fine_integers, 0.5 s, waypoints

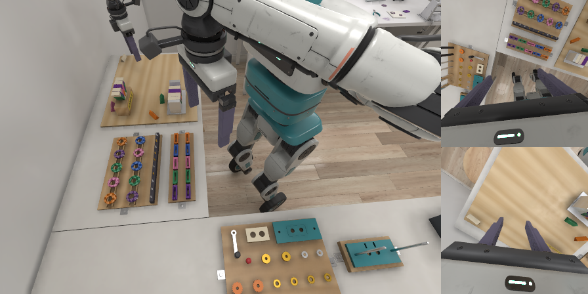R 428 -562 961, -5 0 -100, -2 100 0, 62. L 422 123 1168, 0 0 -100, 0 -100 0, 128. Base. Camera 572 408 1532, -31 -47 -83, -85 52 2
42783,-56232,96092,333,-30885,-63,6215,42226,12285,116815,31410,-2,24,12800,0,0,0

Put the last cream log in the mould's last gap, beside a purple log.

45656,-69883,91352,-8686,-32619,1048,6215,42238,12291,116804,31416,0,20,12800,-4,1,1
